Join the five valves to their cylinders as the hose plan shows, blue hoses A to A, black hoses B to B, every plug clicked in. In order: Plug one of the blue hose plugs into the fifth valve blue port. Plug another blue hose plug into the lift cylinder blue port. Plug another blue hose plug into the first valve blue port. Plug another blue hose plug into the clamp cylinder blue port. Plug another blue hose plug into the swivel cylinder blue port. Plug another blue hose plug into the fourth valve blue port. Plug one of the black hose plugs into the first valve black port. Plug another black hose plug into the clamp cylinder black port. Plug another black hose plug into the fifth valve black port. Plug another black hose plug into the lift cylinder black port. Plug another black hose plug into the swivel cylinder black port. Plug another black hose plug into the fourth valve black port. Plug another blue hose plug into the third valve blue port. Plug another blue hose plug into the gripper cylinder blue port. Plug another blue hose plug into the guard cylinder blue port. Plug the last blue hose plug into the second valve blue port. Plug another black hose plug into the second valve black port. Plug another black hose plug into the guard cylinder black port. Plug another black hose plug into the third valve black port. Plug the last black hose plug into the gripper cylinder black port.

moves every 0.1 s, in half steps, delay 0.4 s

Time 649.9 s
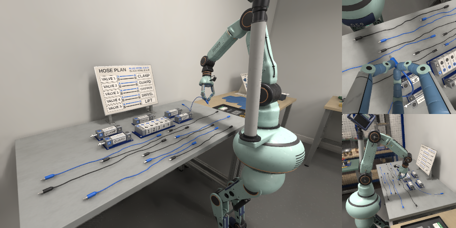C521 R557576513493590457401499514006t500481646i507499641m493499641e604464488

R405502486513482534500
R405502486513484534500
R404502487513484534500
R404502487515484534500
R404506487517484533500
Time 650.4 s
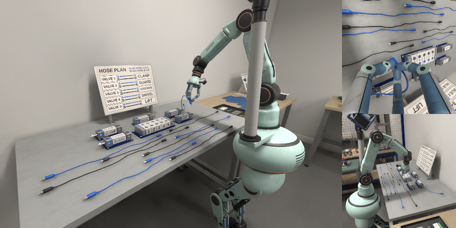C521 R531576509473588462405469496006t500481646i507499641m493499641e598466489

R405522486516486529500
R410540489513488526500
R433570493510492520500
R462586495507496513500
R485562497503500505500
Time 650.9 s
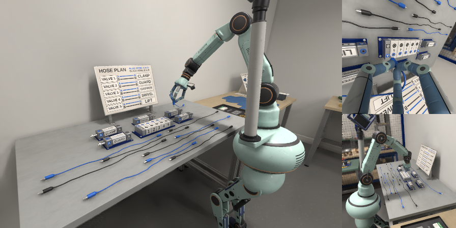C521 R505576506453582467420445475006t500481646i507499641m493499641e590469490

hold
R502504500
hold
hold
R504508497502500498500
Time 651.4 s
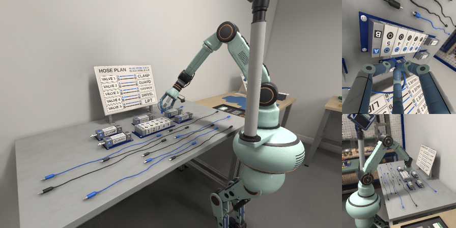C521 R489592504444577470431436466006t500481646i507499641m493499641e576479495

R507514495503500495500
R507516493503500495500
R504514491504500497500
R495516495
R490516500502500498500
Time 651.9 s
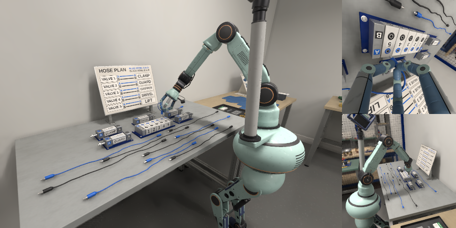C521 R490592504444577470431436466006t500481646i507499641m493499641e576479495

R492516502
R498518502
R502522502
R504524501
R504526501
